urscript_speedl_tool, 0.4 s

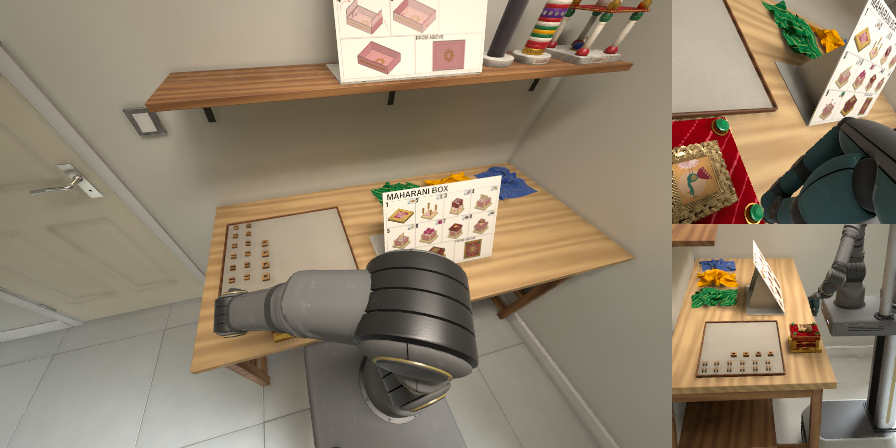R -100 573 222, 0 100 0, 74 0 67, 0, tips 8 35 104, 15 38 104, 6 37 54. Base. Camera 715, 0 75 67, 100 0 0

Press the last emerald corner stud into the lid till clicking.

speedl(in_tool([0.045, -0.042, -0.043, 0.00, 0.00, -0.78]), a=5)
rq_move(253)
set_thumb([-0.001, -0.004, 0.001])
set_index([0.002, 0.008, 0.003])
set_middle([0.000, -0.001, 0.017])
set_base([0.000, 0.000, 0.000])
